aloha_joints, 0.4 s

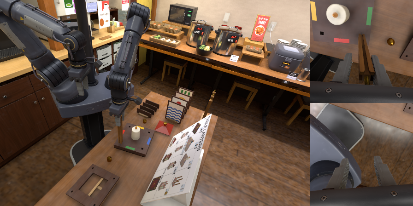R joints -17 -5 20 129 -15 68 -5, 242 -121 312, 0 1 -100, 76 -66 0, 42. L joints -37 42 -3 102 -19 49 86, 397 -19 190, 0 0 -100, 60 -80 0, 31. Torso joints 584. Base. Camera 928 -292 772, -59 53 -61, 60 79 11
[-0.645, 0.732, -0.049, 1.783, -0.339, 0.859, 1.504, 0.29, -0.301, -0.091, 0.353, 2.252, -0.262, 1.195, -0.084, 0.38, 0.584, 0.000, 0.000, 0.000]

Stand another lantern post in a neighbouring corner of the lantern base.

[-0.654, 0.691, -0.042, 1.769, -0.327, 0.915, 1.496, 0.29, -0.302, -0.091, 0.353, 2.254, -0.262, 1.193, -0.083, 0.38, 0.584, 0.000, 0.000, 0.000]
